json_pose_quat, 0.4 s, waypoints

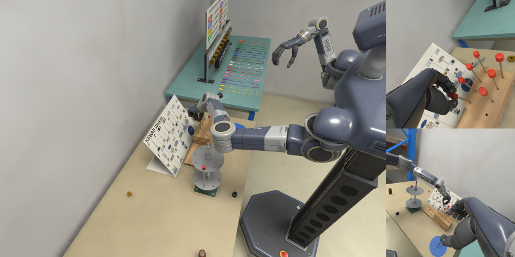R 332 -292 1232, 0 42 -91, 79 55 26, 50, tips 15 14 124, 21 80 125, 4 79 126, -12 80 122, -28 82 109. L 660 11 939, 0 0 -100, -96 26 0, 10, tips 15 -32 125, 24 -58 126, 7 -56 126, -10 -40 66, -22 -39 59. Base. Camera 165 760 1753, 41 -58 -71, -84 -55 -4
{"right": {"position": [0.332, -0.292, 1.232], "rotation": [0.093, -0.432, -0.876, -0.193], "gripper": 0.050, "thumb": [0.015, 0.014, 0.124], "index": [0.021, 0.080, 0.125], "middle": [0.004, 0.079, 0.126], "ring": [-0.012, 0.080, 0.122], "little": [-0.028, 0.082, 0.109]}, "left": {"position": [0.660, 0.011, 0.939], "rotation": [0.002, -0.606, 0.795, 0.001], "gripper": 0.010, "thumb": [0.015, -0.032, 0.125], "index": [0.024, -0.058, 0.126], "middle": [0.007, -0.056, 0.126], "ring": [-0.010, -0.040, 0.066], "little": [-0.022, -0.039, 0.059]}, "base": [0.000, 0.000, 0.000]}

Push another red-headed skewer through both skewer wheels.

{"right": {"index": [0.021, 0.079, 0.126]}, "left": {"position": [0.660, 0.010, 0.943], "gripper": 0.000, "thumb": [0.016, -0.048, 0.119], "index": [0.023, -0.052, 0.123], "middle": [0.005, -0.049, 0.122], "ring": [-0.010, -0.040, 0.063], "little": [-0.021, -0.039, 0.056]}}
